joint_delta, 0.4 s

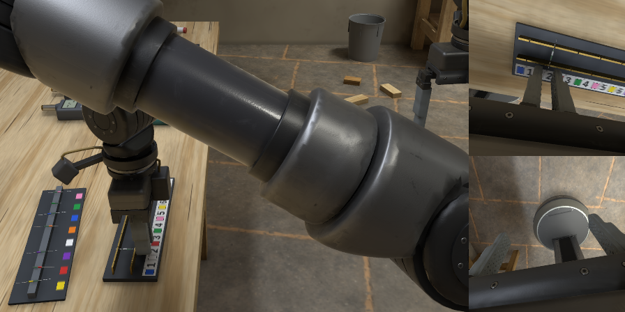R joints 141 -13 -130 97 -30 43 -154, 455 45 1004, 0 0 -100, 0 -100 0, 110. L joints -19 121 -2 118 -55 17 31, 368 525 893, 0 -4 -100, 99 -12 0, 14. Torso joints 636. Camera -256 476 1397, 85 -11 -51, -12 -99 0

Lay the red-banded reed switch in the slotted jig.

R500499500500500500500500 L552505456458478538456500
